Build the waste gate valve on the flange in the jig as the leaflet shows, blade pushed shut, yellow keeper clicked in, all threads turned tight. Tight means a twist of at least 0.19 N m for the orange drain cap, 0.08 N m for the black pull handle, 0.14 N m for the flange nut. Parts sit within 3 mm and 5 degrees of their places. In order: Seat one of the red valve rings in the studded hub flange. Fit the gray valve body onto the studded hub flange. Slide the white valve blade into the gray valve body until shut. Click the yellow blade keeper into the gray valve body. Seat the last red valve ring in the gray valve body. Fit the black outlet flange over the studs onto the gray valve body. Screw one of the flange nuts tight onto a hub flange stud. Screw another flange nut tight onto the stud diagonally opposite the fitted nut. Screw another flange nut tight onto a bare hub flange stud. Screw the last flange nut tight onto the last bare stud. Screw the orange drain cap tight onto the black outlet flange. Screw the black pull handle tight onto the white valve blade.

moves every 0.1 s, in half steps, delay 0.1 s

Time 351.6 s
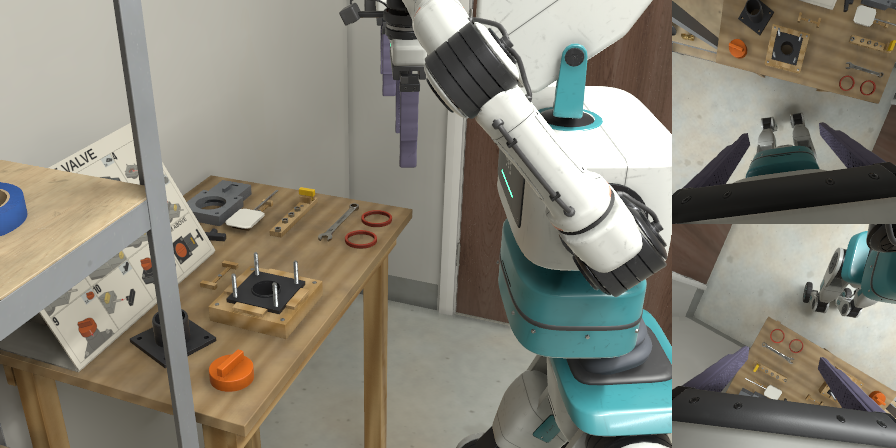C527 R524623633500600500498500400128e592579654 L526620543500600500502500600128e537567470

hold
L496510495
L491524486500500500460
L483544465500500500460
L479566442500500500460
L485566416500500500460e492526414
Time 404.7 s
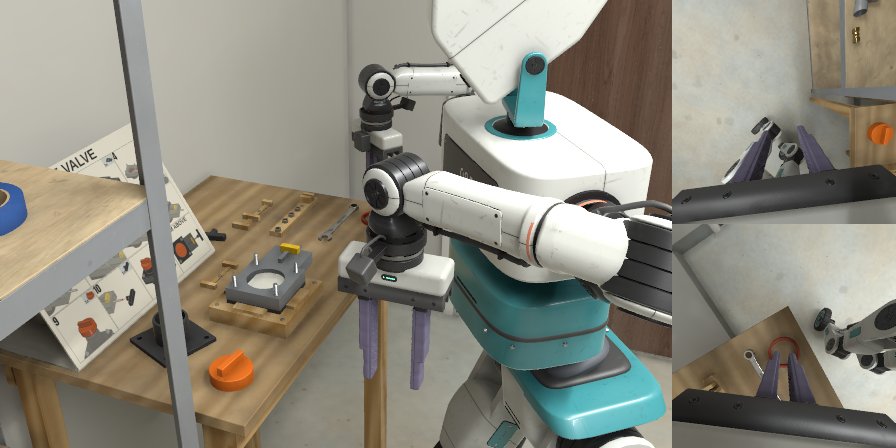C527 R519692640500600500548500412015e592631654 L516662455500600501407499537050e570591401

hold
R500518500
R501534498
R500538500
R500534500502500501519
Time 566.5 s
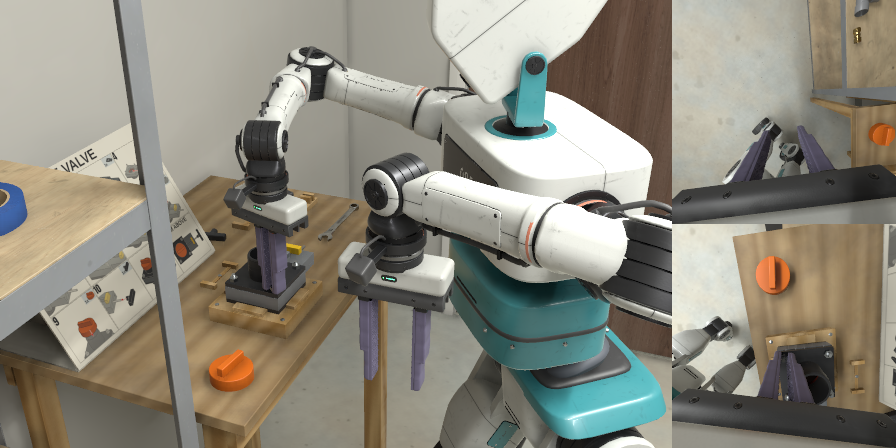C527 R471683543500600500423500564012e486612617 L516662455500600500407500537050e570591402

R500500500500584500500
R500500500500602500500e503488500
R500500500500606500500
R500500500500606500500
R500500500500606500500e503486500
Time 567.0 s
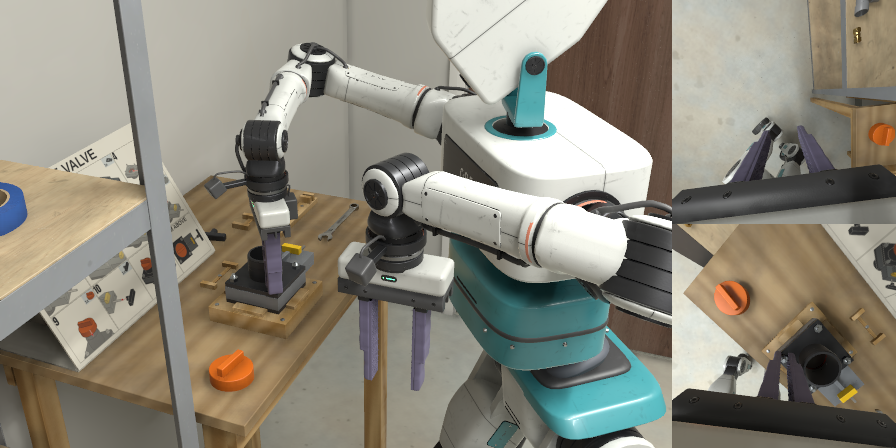C527 R471683543500600500496500600012e487610617 L516662455500600500407500537050e570591402

R500500500500606500500
R500500500500606500500
R500500500500606500500e504486498
R500500500500604500500
R500500500502604501500
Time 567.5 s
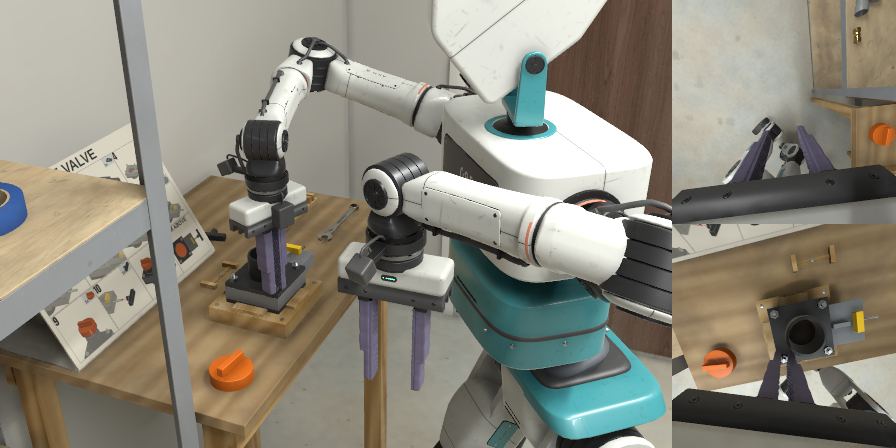C527 R471683543500600500583500556012e488606616 L516662455500600500407500537050e570591402

R500500500500606500500e502486494
R500500500500606500500
R500500500500606500500
R500500500500606500500e504484495
R500500500501606498500
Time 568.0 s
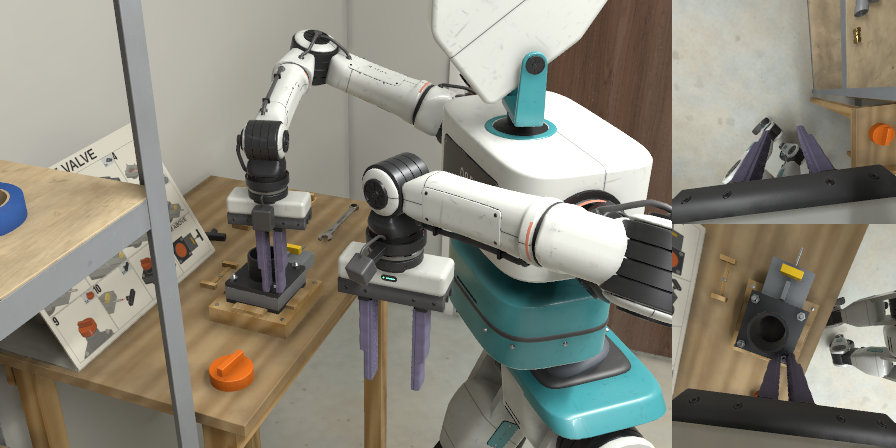C527 R471683543500600500592500460012e488603616 L516662455500600500407500537050e570591402

R500500500501606498500
R500500500500606500500e505484494
R500500500500606500500
R500500500500606500500e505482494
R500500500500606500500
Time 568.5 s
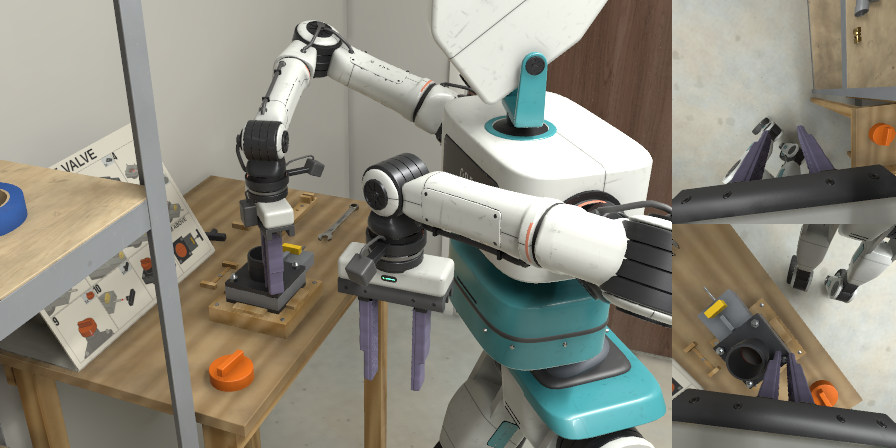C527 R471683543500600500514500401012e490598614 L516662455500600500407500537050e570591402

R500500500500598500500
R500500500500560500500e504488495
R500500500500522500500
hold
hold
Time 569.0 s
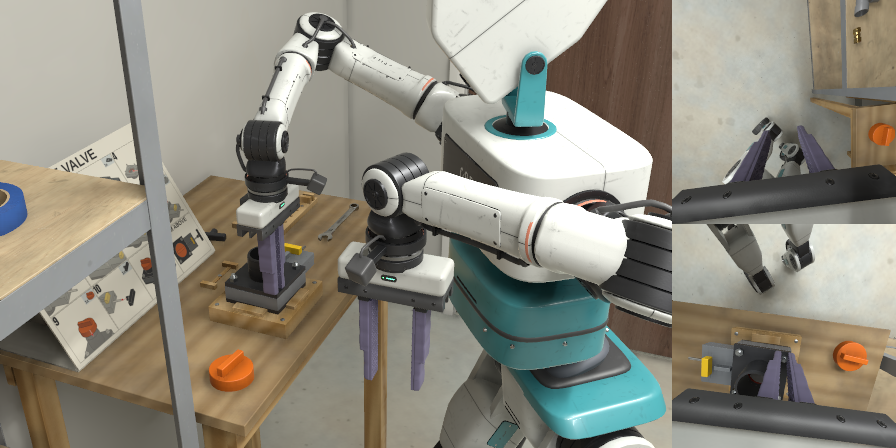C527 R471683543500600500458500409012e490596613 L516662455500600500407500537050e570591402

hold
hold
R500500503500500500510
R500500503500500500507
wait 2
R500500500
hold
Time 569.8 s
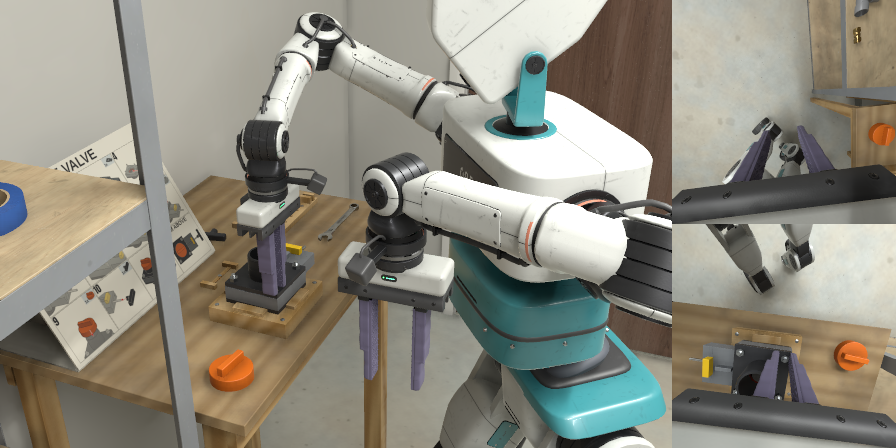C527 R471683543500600500458500409019e490596614 L516662455500600500407500537050e570591402

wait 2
R500486500
R498468499
R498448496500498500500
R497438490500492500500
R485448464500474500500
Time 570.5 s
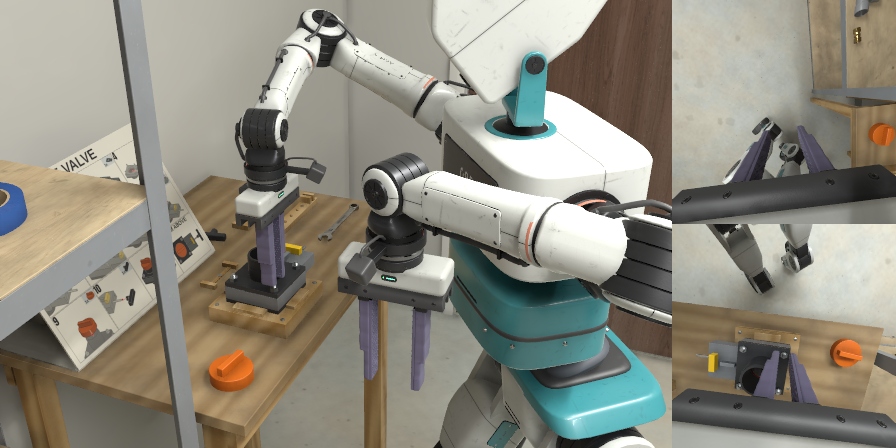C527 R471675543500600500460500409019e492593614 L516662455500600500407500537050e570591402

R470466433501454498540e480490430
R463496413501442498540
R462524404500438500540
R462544407499438502540
R462554414499438502540
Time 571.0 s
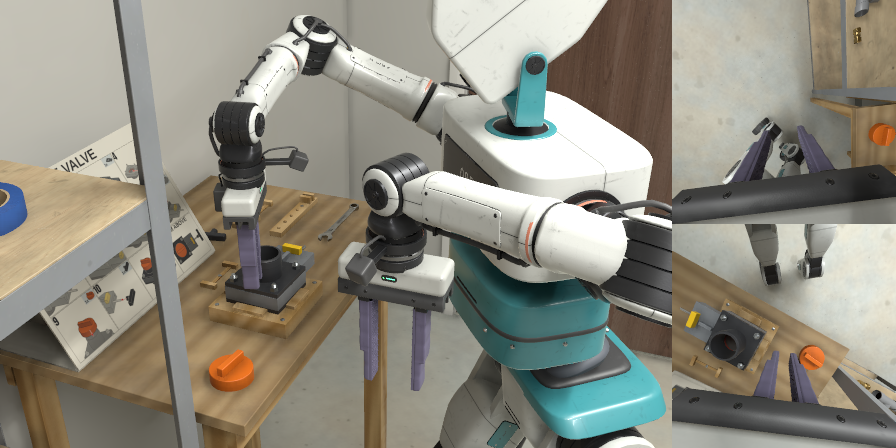C527 R463672522501600500506500400027e484597590 L516662455500600500407500537050e569591402

R468562429499442502540e483546425
R475564444499450502533e490542440
R485554466498468503500
R494538488498486503500
R498520499
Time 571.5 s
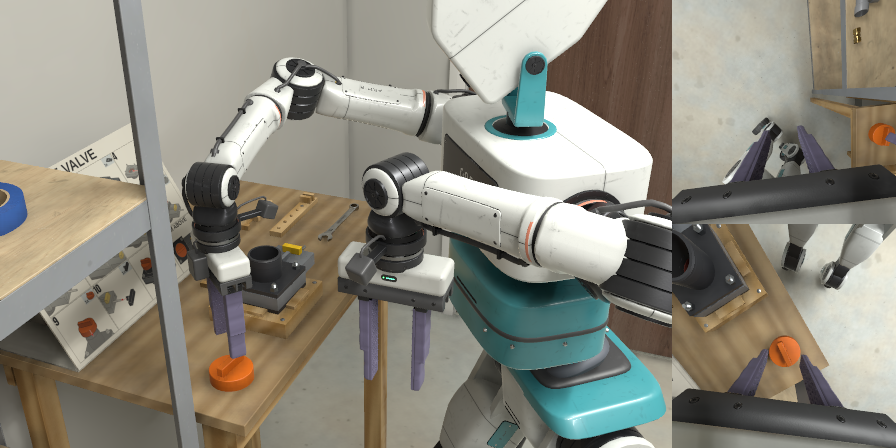C527 R456687507501600500548500412063e481608577 L516662455500600500407500537050e570591402

hold
hold
hold
hold
R498512499
R498526499
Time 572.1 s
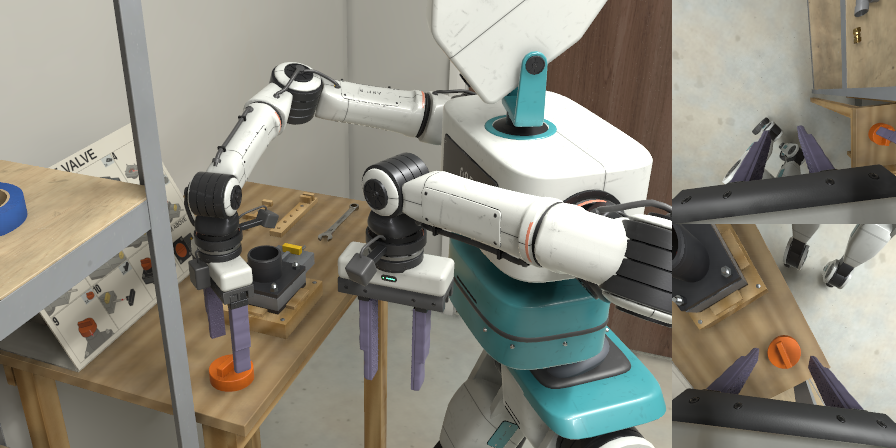C527 R456689507500600500548500412092e481609577 L516662455500600500407500537050e570591402

R500536500
R500540500
R500536500
R500528500
R500514500
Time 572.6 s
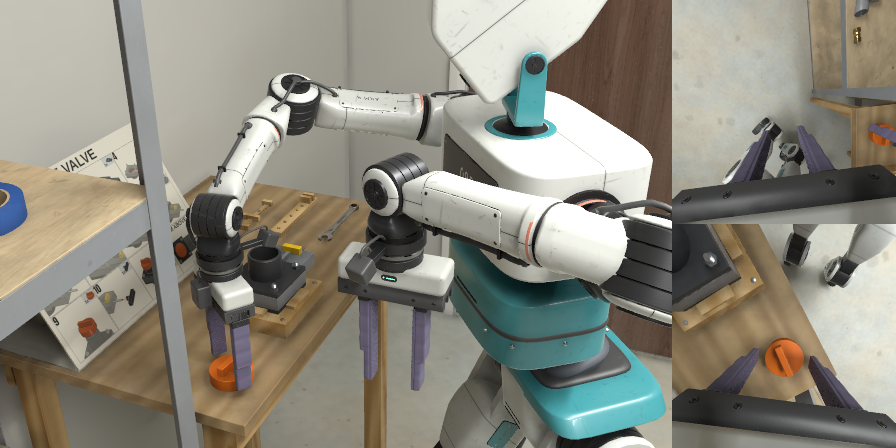C527 R456698507500600500548500412092e480614576 L516662455500600500407500537050e570591402

hold
hold
R500500500501500498460
R500500500501500498460
R501500498500500500460
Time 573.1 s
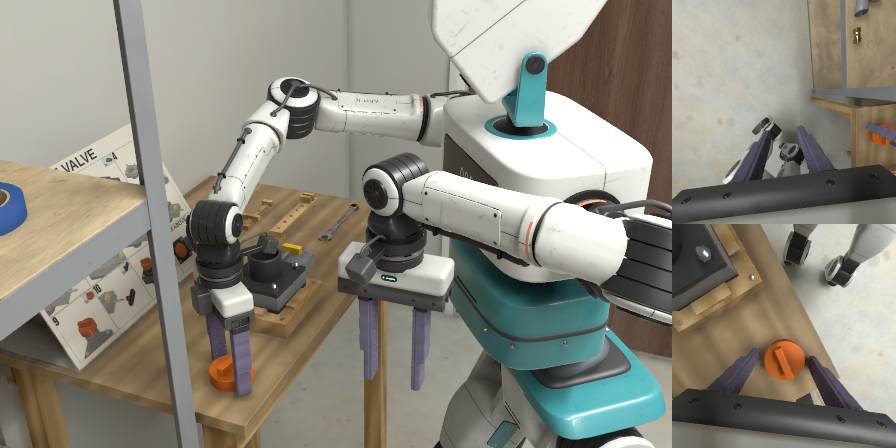C527 R456700507500600500548500412092e480614576 L516662455500600500407500537050e570591402

hold
R500500500500500500460
R499500502500500500490
R500500500500500500490
R500500500500500500490
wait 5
R500482500e503486502
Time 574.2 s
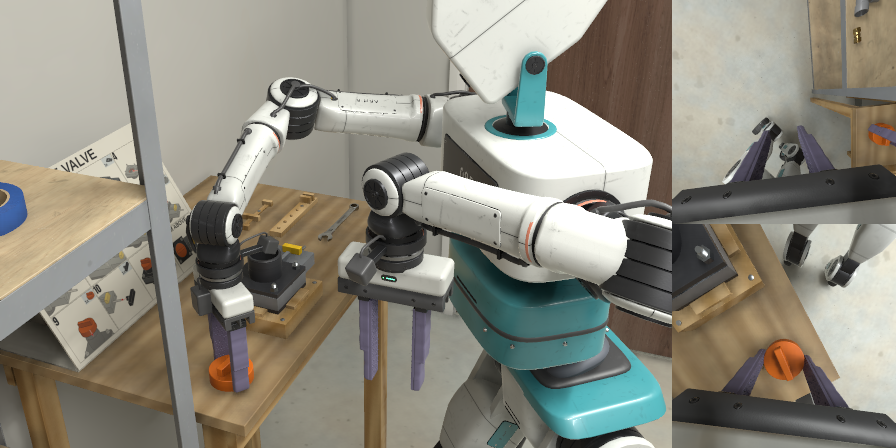C527 R456700507500600500548500412068e480614576 L516662455500600500407500537050e570591402

R500462503500496500500e505474506
R504452515500466500500e503474520
R507450528500434500500e501480536
R507452538500416500500e502480544
R509456542501412498500e504482545
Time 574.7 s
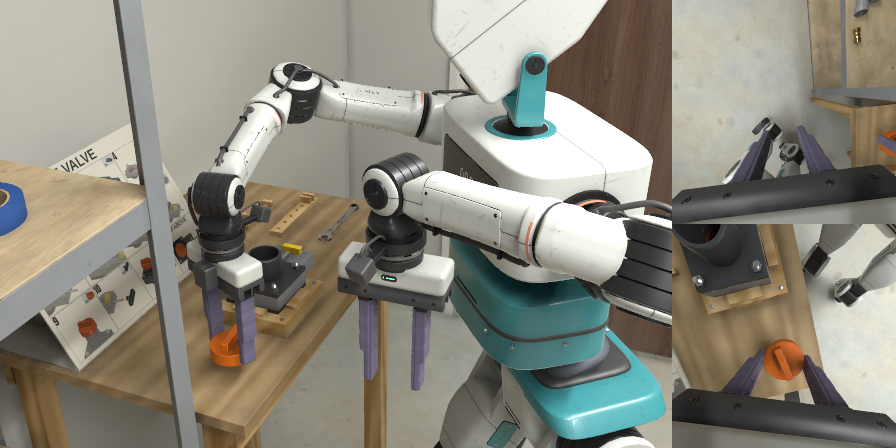C527 R457688512500600500580500440068e481608583 L516662455500600500407500537050e570591402

R509458542501410498500e504488548
R509460544500408500500e504492548
R510462547500408500500e506492549
R510462547501408498500e507494548
R510464547501408498500e508494546
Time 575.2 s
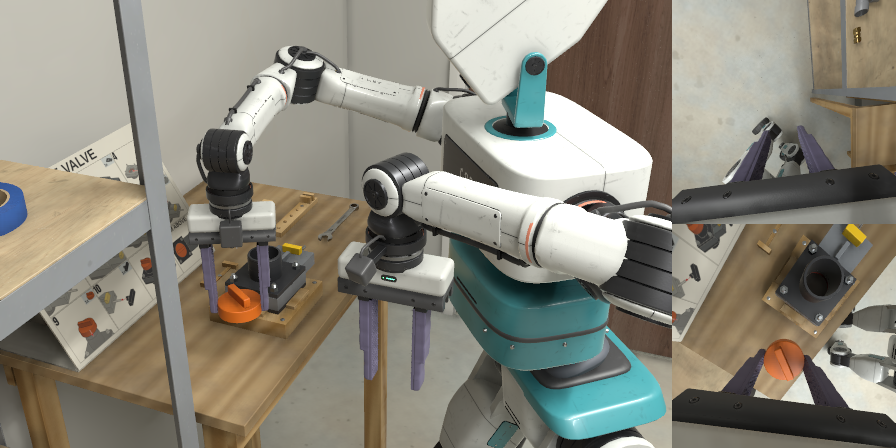C527 R460676525500600500597500524068e482605597 L516662455500600501407500537050e570591402

R510466547500410500500e510498547
R510466550500410500500e513496547
R512468551500408500500
R512470551501408498500
R511474553501408498500
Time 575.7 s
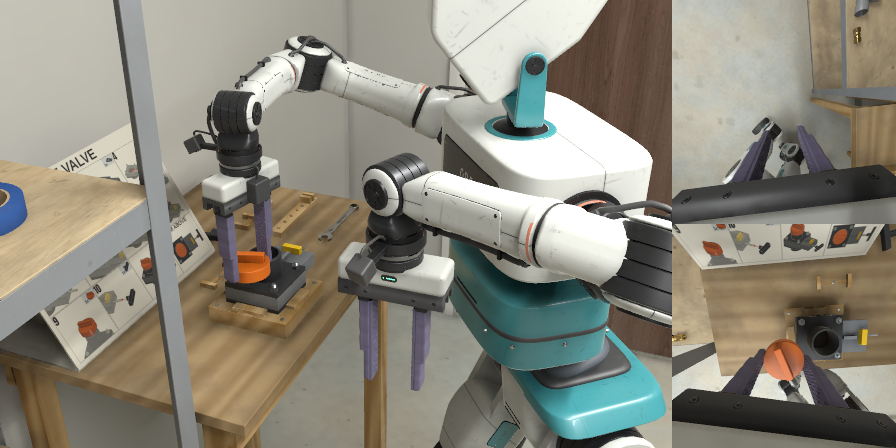C527 R463667539500600500544500590068e486605610 L516662455500600501407500537050e570591402

R511478556500408500500e519504549
R513484557500410500500e520506550
R513494557500410500500e520512547
R511506553501414498500e519516544
R508518536501436498500
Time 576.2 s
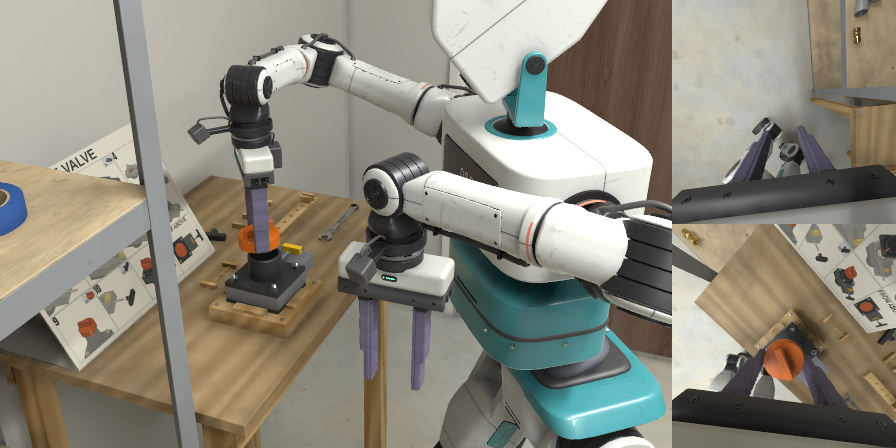C527 R466664554500600500461500592068e491608624 L516662455500600501407500537050e570591402

R506524519500462500500
R502516507500484500500
hold
hold
hold
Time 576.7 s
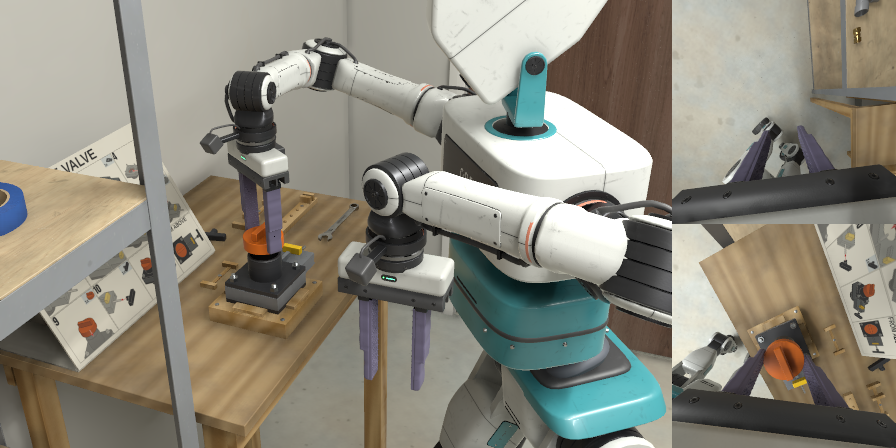C527 R467668557500600500446500584068e492611627 L516662455500600500407500537050e570591402

hold
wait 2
R500512500
R500524500
R500526500
R500520500
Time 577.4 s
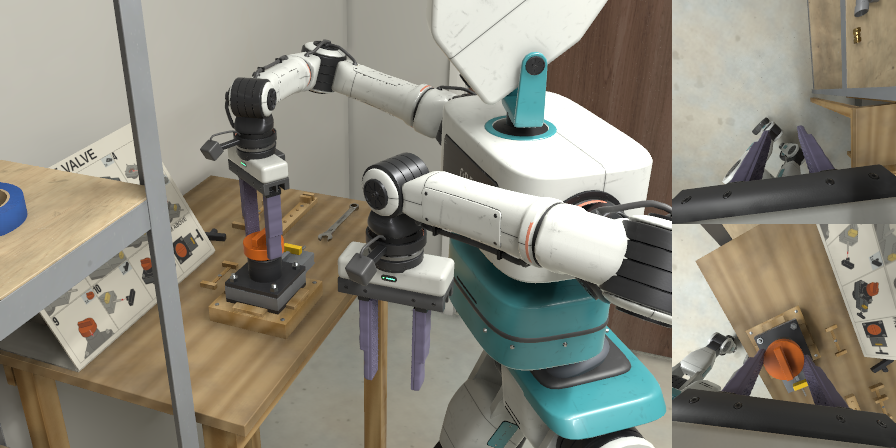C527 R466671557501600500446500584068e492612627 L516662455500600500407500537050e570591402

R500518500
R500516500
hold
hold
hold
R500502500500546500500
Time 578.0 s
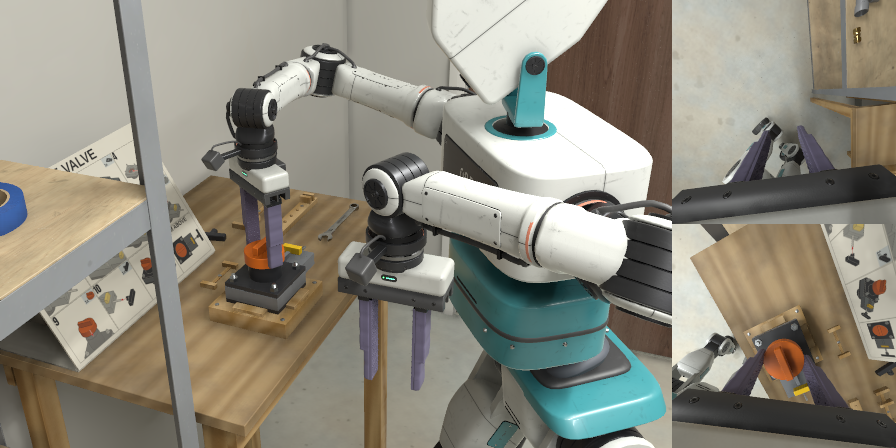C527 R466674557500600500446500584068e491614627 L516662455500600500407500537050e570591402

R500502500500592500500e501492498
R500502500500608500500
R500502500502610501500
R500502500502610501500e501490498
R500502500500610500500
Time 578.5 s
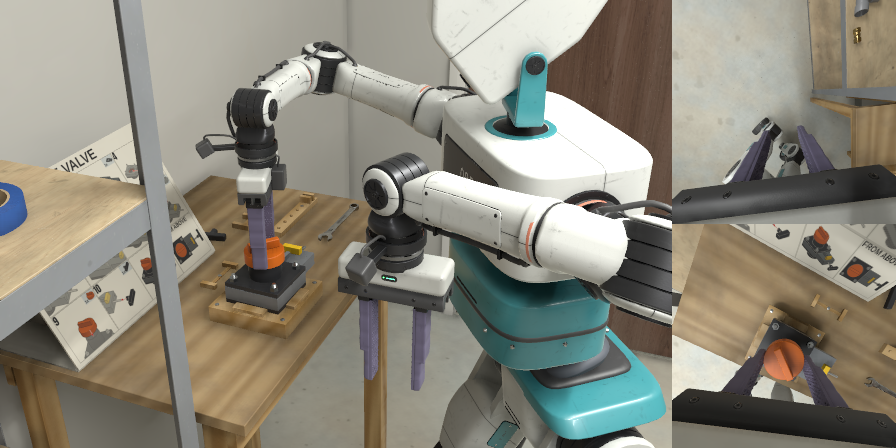C527 R466675557500600500529500596068e492612627 L516662455500600500407500537050e570591402

R500502500500610500500e503488500
R500502500502610501500
R500502500500610500500
R500502500500610500500e502488497
R500502500501610498500
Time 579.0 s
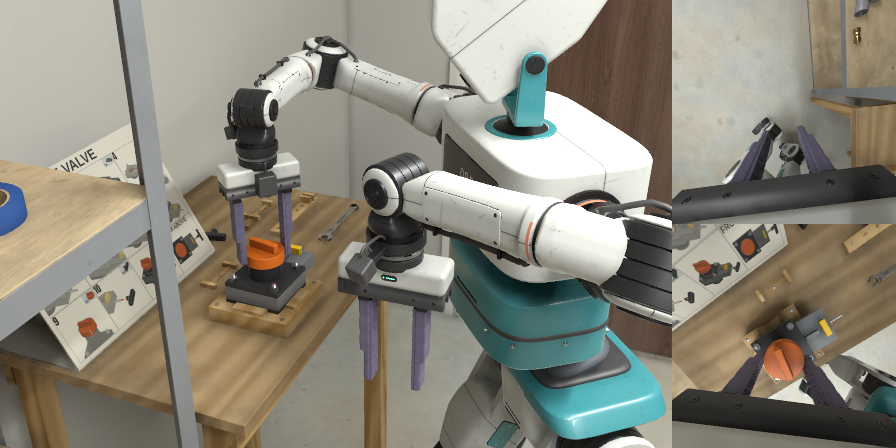C527 R466675557500600500598500522068e493609627 L516662455500600500407500537050e570591402

R500502500501610498500
R500502500500610500500e501488496
R500502500500610500500
R498502499501610498500
R498502499500610500500e500488493
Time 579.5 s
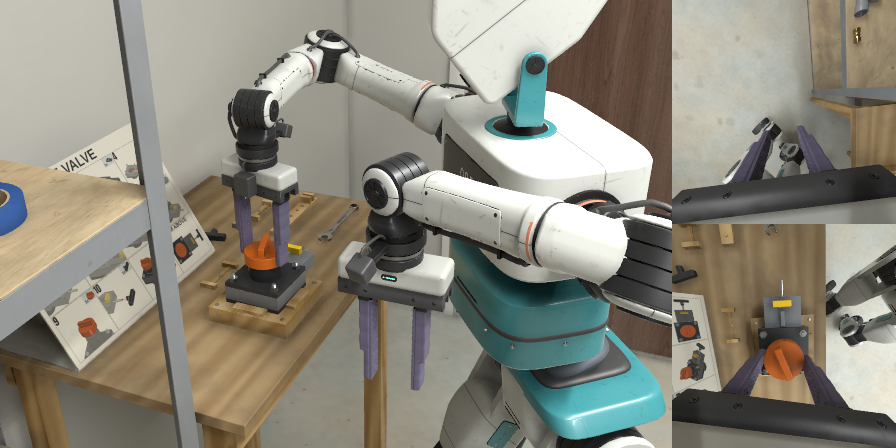C527 R466675557500600500567500426068e493607627 L516662455500600500407500537050e570591402

R498502499500610500500
R500502500500610500500
R500502500500610500500e504488501
R500502500500610500500
R498502499500610500500
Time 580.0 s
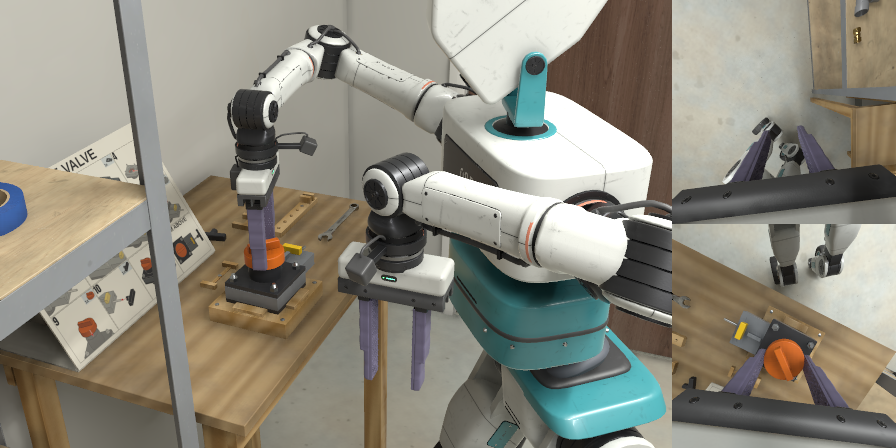C527 R466675557500600500469500405068e494603626 L516662455500600500407500537050e570591402

R500502500500610500500e504486498
R500502500500610500500
R500502500500602500500
R500502500500564500500
hold
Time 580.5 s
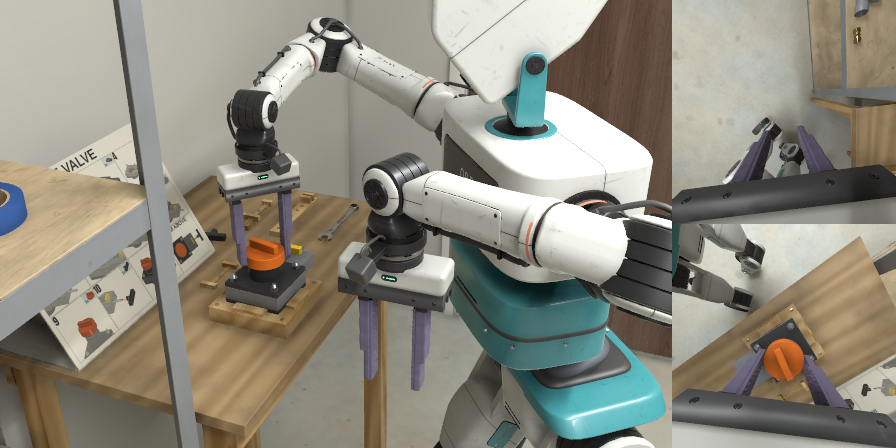C527 R466675557500600500404500473068e495601626 L516662455500600500407500537050e570591402

hold
hold
R500502500500500500512
hold
hold
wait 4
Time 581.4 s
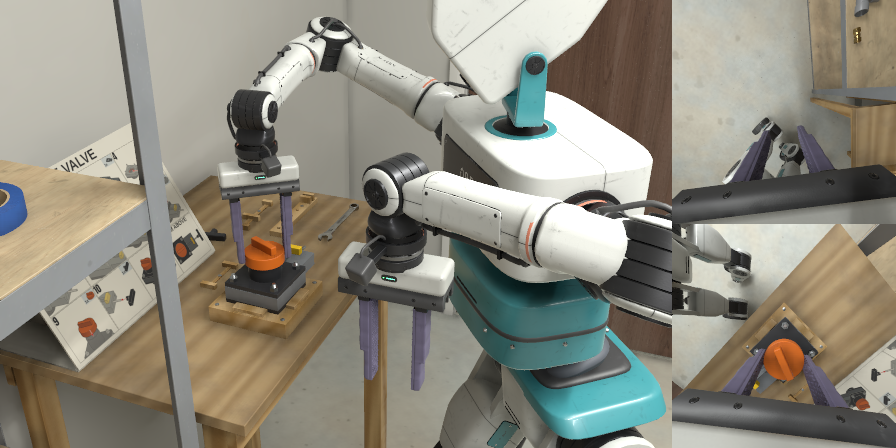C527 R467675557500600500403500478080e495601626 L516662455500600500407500537050e570591402

hold
R498498499500472500500e502496501
R498498499500426500500
R500500500500396500500
R500500500500388500500e498512503
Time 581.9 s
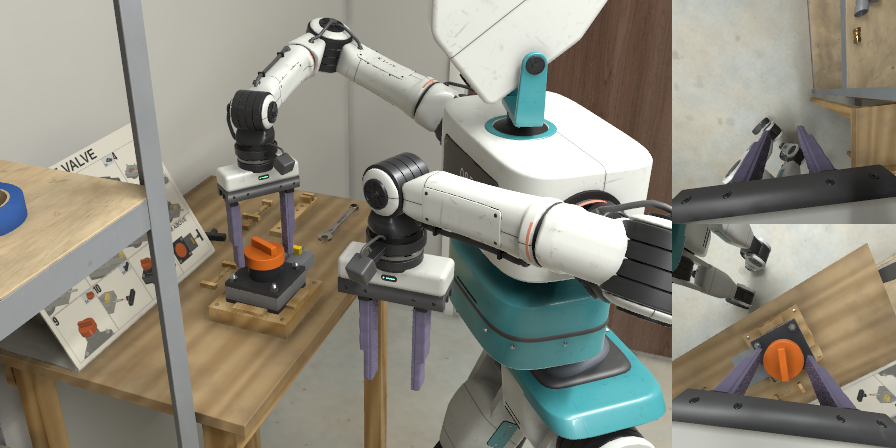C527 R466675556500600500424500435080e494602626 L516662455500600500407500537050e570591402

R500500500500386500500
R500500500500386500500
R502502501500386500500e498510503
R500500500500386500500
R500500500500386500500
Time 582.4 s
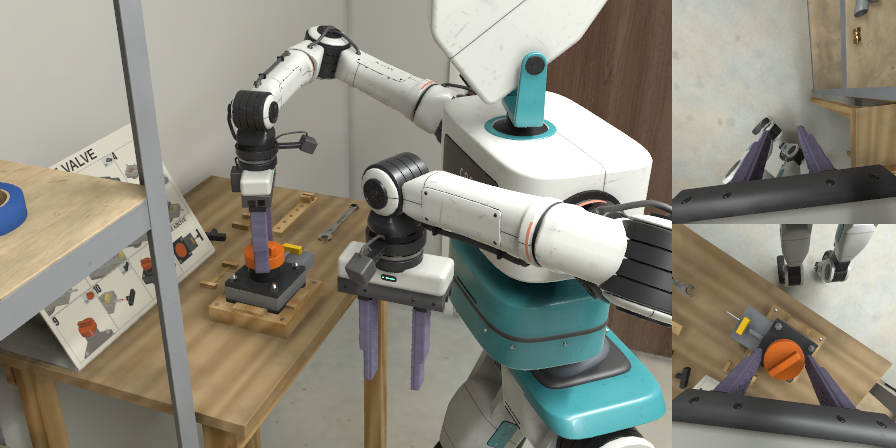C527 R466675556500600500523500403080e493605627 L516662455500600500407500537050e570591402

R500500500500386500500e497510500
R500500500500384500500
R500500500500384500500
R500500500500386500500e499508502
R500500500500386500500
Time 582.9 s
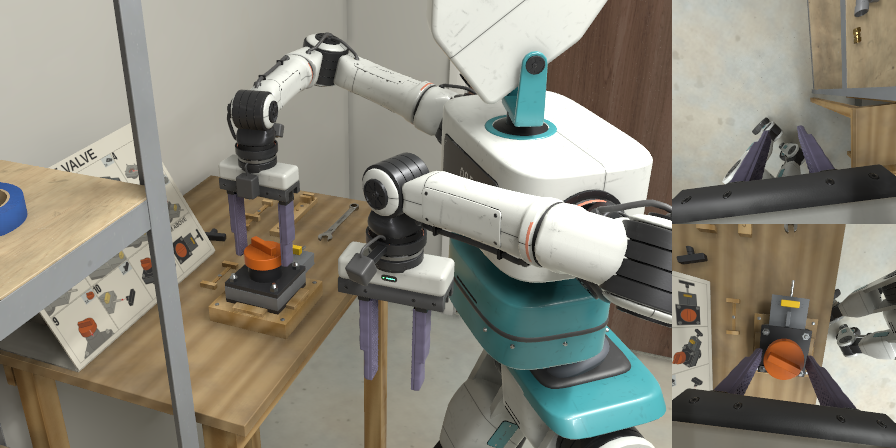C527 R466675557500600500597500476080e493609627 L516662455500600500407500537050e570591402

R500500500500386500500
R500500500500386500500e498504499
R499500502500386500500
R500500500500386500500
R500502500500386500500
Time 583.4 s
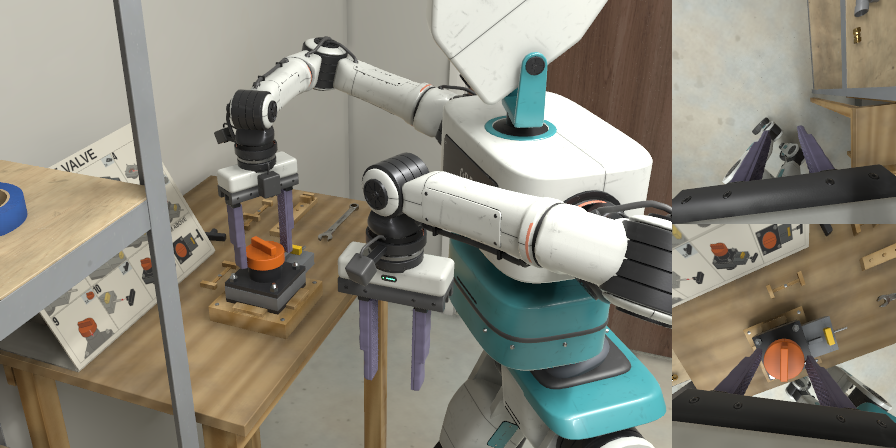C527 R467675557501600500566500575080e492611627 L516662455500600500407500537050e570591402

R500500500499386502500e498506499
R500500500499412502500
R500500500500458500500
R500500500500490500460
R500500500500500500460
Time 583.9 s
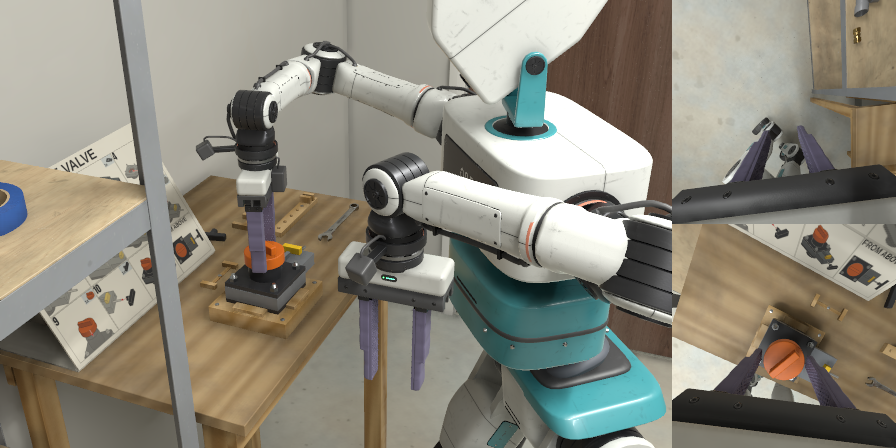C527 R466675556500600500509500600080e492613627 L516662455500600500407500537050e570591402

R500500500500502500460
hold
R500500500500500500460
R500500500500500500490
R500500500500526500490
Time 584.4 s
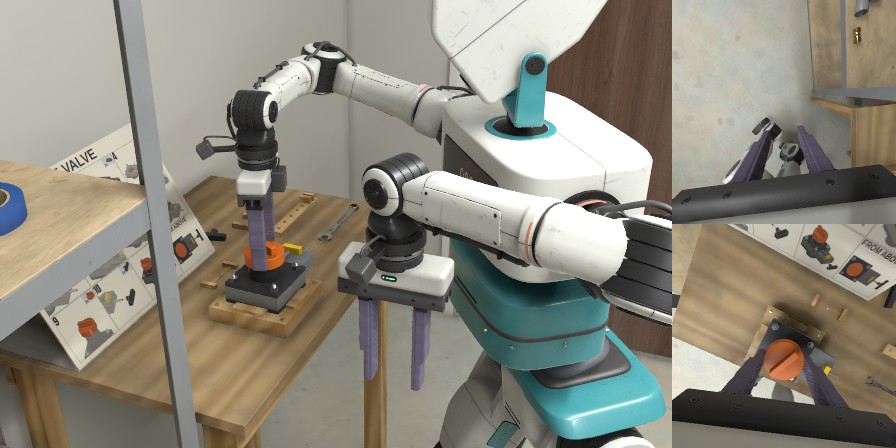C527 R466675557500600500510500600068e492613627 L516662455500600500407500537050e570591402

R500500500500572500490
R500500500500604500500e503488500
R500500500500612500500
R500500500500614500500
R500500500500614500500e503488500
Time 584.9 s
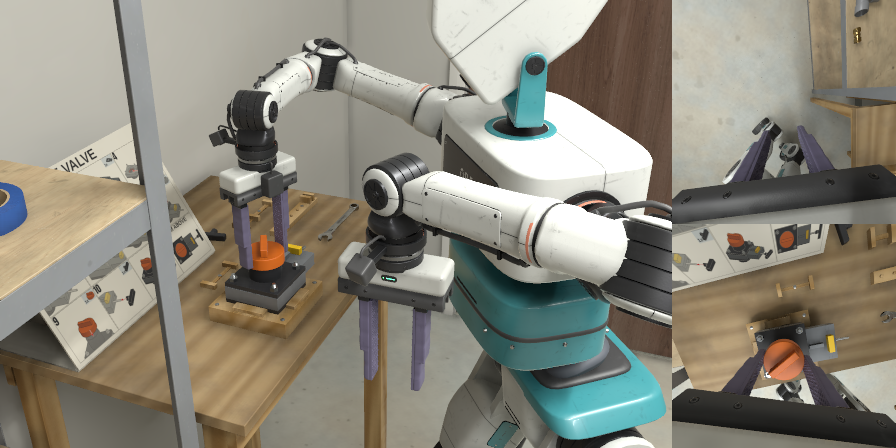C527 R466675557500600500584500554068e492611627 L516662455500600500407500537050e570591402

R500500500500614500500
R500500500500614500500
R500500500500614500500e502488497
R500500500500614500500
R500500500500614500500
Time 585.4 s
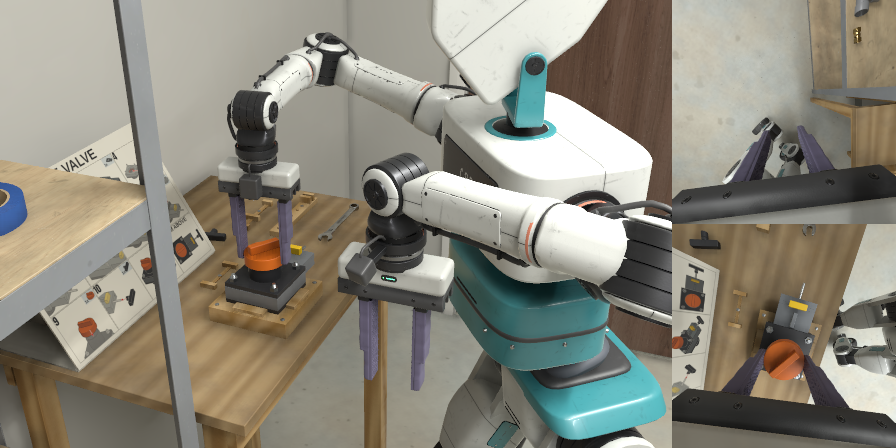C527 R466675557500600500587500450068e493608627 L516662455500600500407500537050e570591402

R500500500500614500500e503488500
R500500500500614500500
R500500500500614500500
R500500500500614500500e502488497
R500500500500614500500
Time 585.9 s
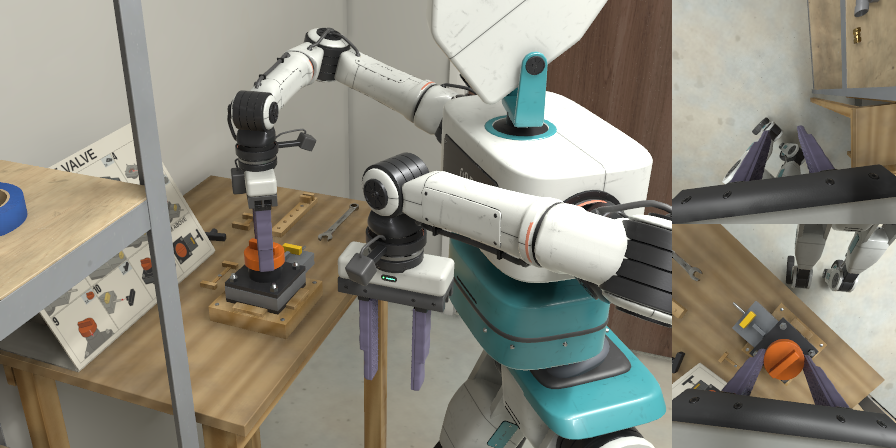C527 R466676557500600500495500400068e494605627 L516662455500600500407500537050e570591402

R500500500500614500500e504484495
R500500500500614500500
R500500500500614500500
R500500500500614500500e504484495
R500500500500590500500
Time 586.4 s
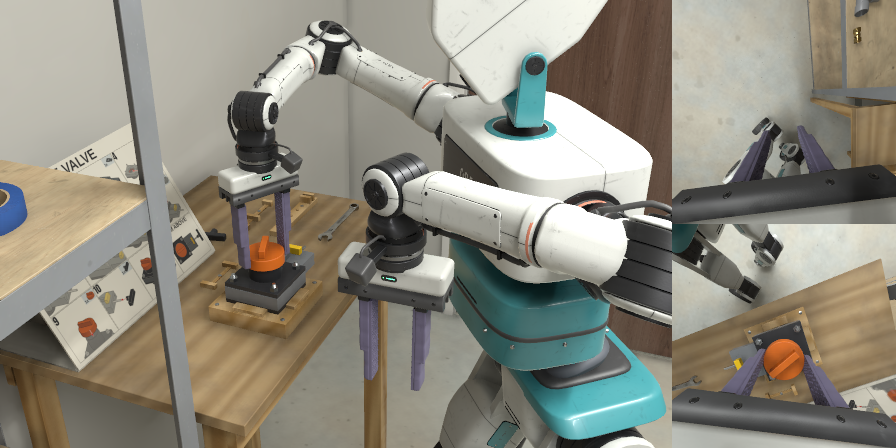C527 R466676557500600500409500458068e495601626 L516662455500600500407500537050e570591402

R500500500500544500500
hold
hold
R500500500500502500516
hold
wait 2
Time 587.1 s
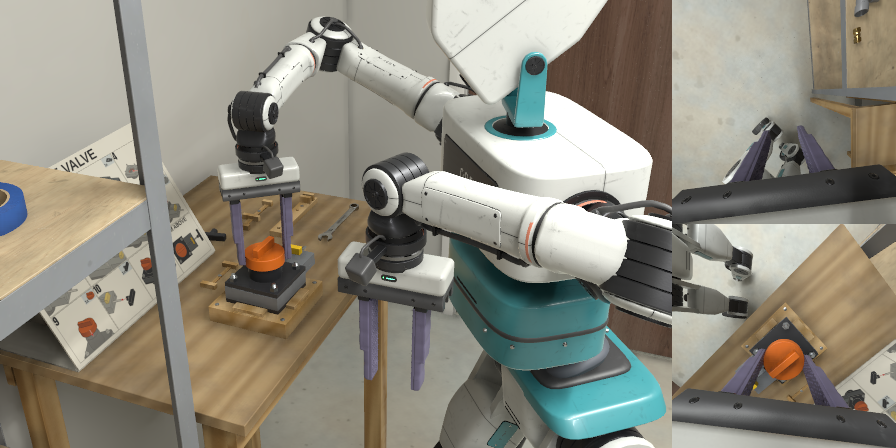C527 R466676557500600500403500475077e495601626 L516662455500600500407500537050e570591402

hold
hold
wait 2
R500484500
R504466505
R518454533500506500500
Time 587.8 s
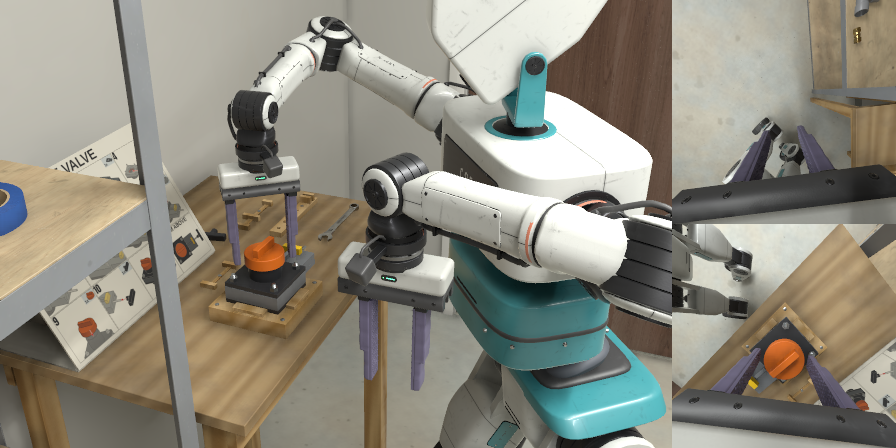C527 R466673557500600500403500476084e496600626 L516662455500600500407500537050e570591402

R530452567500512500500
R525466594500516500500
R512488608501516498492e563530577
R490512610501516498500e557538565
R470530607501516498500
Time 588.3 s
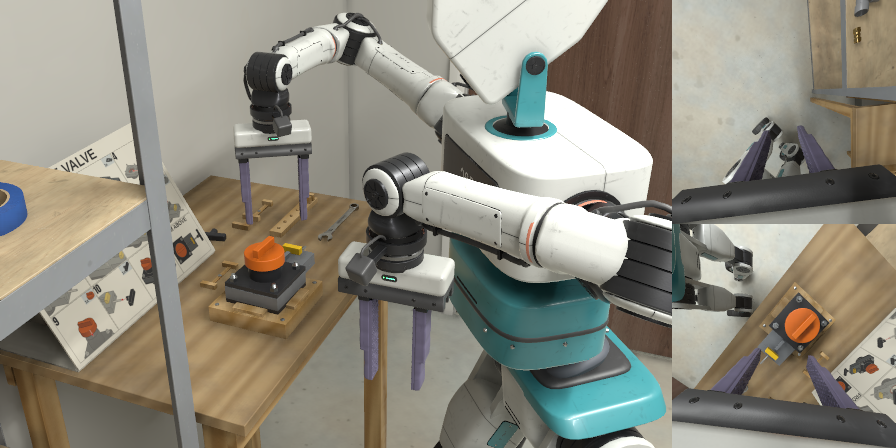C527 R471665579499600499401499488084e511606645 L516662455500600501407500537050e570591402

R453544600501516498500
R442550591503518500500
R431550583503518500500
R423550577502516501500
R416548572502516501500e478502486
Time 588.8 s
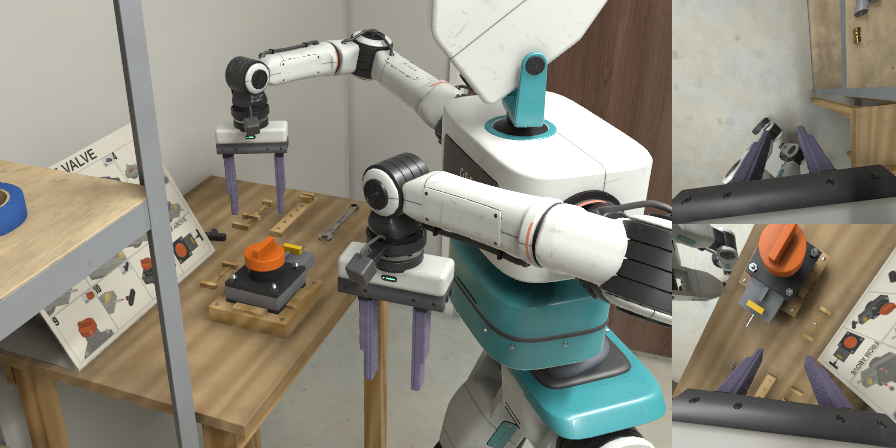C527 R456677604501600499400501504076e514614650 L516662455500600501407500537050e570591402

R413546567502516501500e468494476
R412540561502516504500e460496470
R418536553502514504500
R443532533502508501500
R470530513502504501500
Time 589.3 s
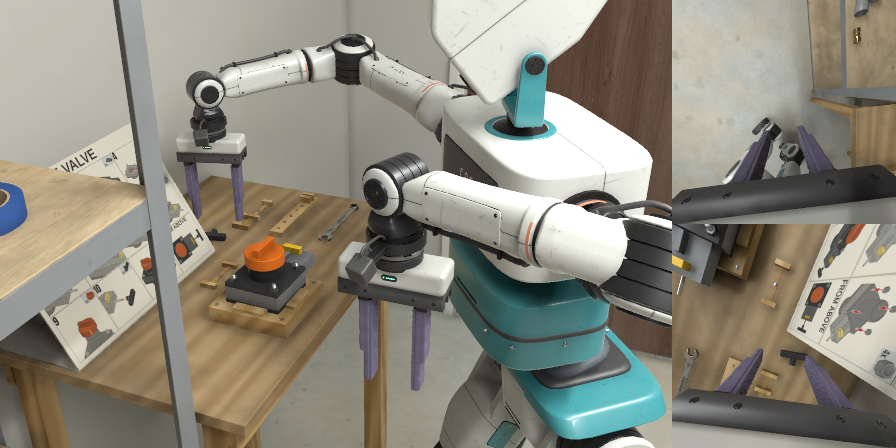C527 R434689621501600499402501518076e504614642 L516662455500600500407500537050e570591402

R488518503
hold
hold
hold
hold
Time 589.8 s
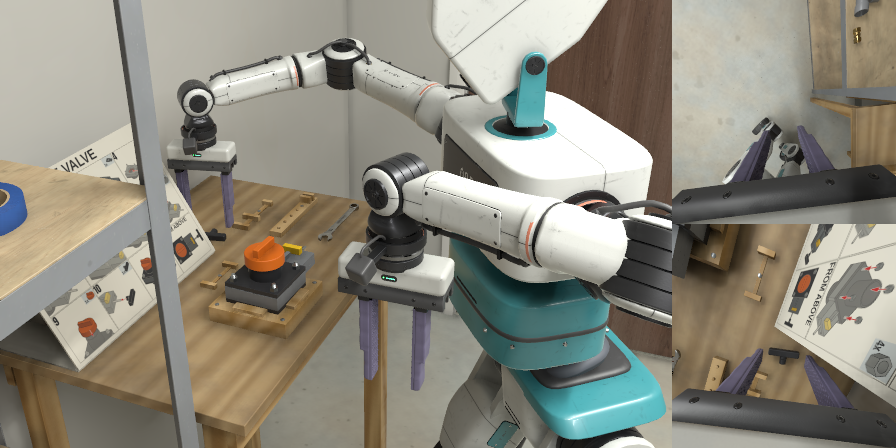C527 R432692622500600500402500519076e503615642 L516662455500600500407500537050e570591402

R499518502
R499534502
R500540500
R500534500
R500520500
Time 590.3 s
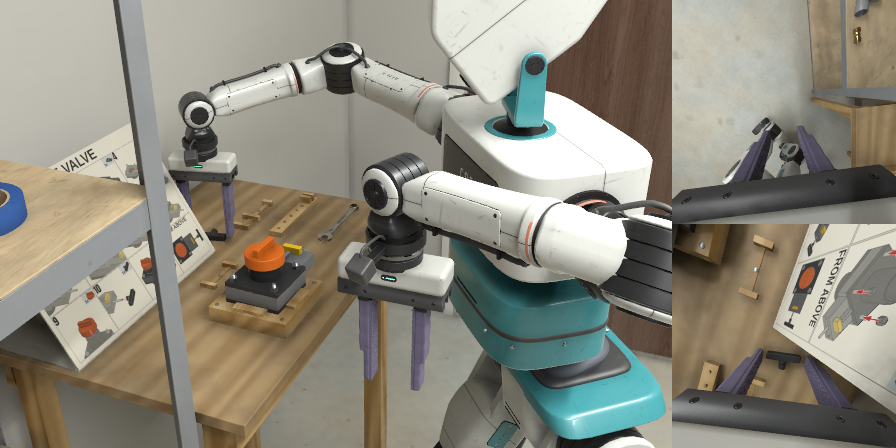C527 R432699622500600500402500519076e502618641 L516662455500600500407500537050e570591402

hold
R500500500
R500500500499500502460
R500500500499500502460
R500498500500500500460
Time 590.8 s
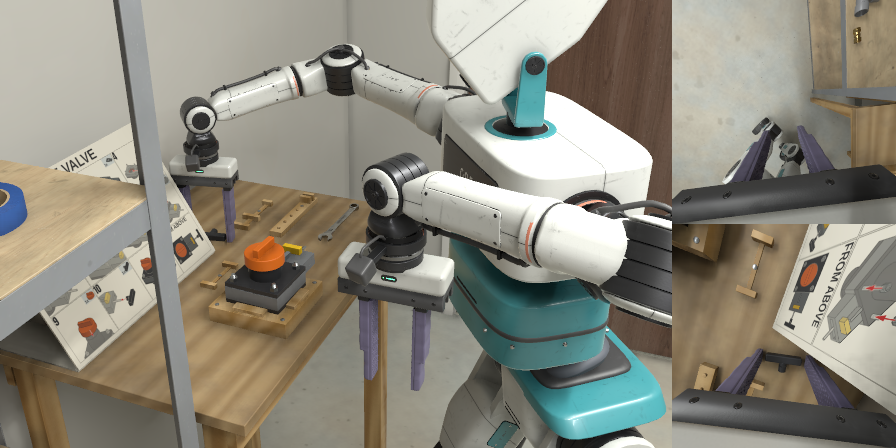C527 R432700622500600500402500519076e503618642 L516662455500600500407500537050e570591402

hold
hold
R500500500500500500490
R500500500500500500490
R500500500500500500490
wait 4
R500482500
R507460498
